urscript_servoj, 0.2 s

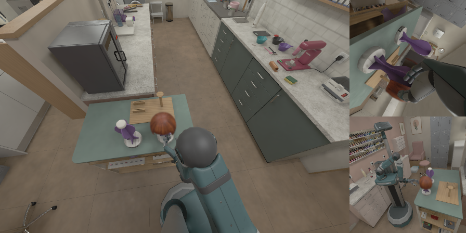R joints -90 53 137 -88 -80, 89 491 186, 59 76 -27, -79 61 1, 31, tips 15 24 124, 21 68 125, 4 71 125. Torso joints 773. Base. Head 63 57. Camera -28 235 891, 25 48 -84, 89 -46 0
servoj([-1.5744, 0.9196, 2.3982, -1.5366, -1.4019])
rq_move(173)
set_thumb([0.015, 0.024, 0.124])
set_index([0.021, 0.068, 0.125])
set_middle([0.004, 0.071, 0.125])
set_torso([0.773])
set_base([0.000, 0.000, 0.0000])
set_head([1.0982, 1.0010])

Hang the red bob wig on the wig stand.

servoj([-1.5611, 0.9376, 2.3372, -1.4936, -1.4027])
rq_move(149)
set_thumb([0.015, 0.019, 0.124])
set_index([0.021, 0.074, 0.125])
set_middle([0.004, 0.075, 0.126])
set_base([0.000, 0.000, 0.0003])
